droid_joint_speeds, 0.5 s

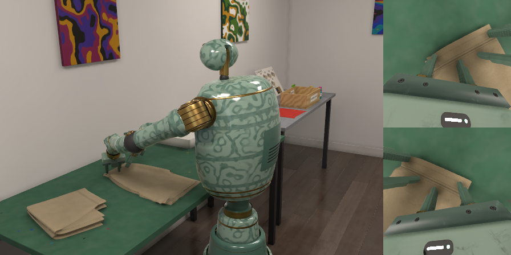R joints 71 9 -83 44 84 -48 11, 671 -49 28, 42 33 -84, 62 -79 0, 48. L joints 69 7 -74 40 80 -54 7, 677 59 27, 41 -31 -86, -62 -78 -1, 49. Torso joints 342. Base. Camera -674 1398 764, 52 -81 -27, -84 -54 -3

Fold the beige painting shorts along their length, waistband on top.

[0.00, 0.00, 0.00, 0.00, 0.00, 0.00, 0.00, 0.56, 0.00, 0.00, 0.00, 0.01, 0.00, 0.00, 0.00, 0.56, 0.000, 0.000, 0.000, 0.000]
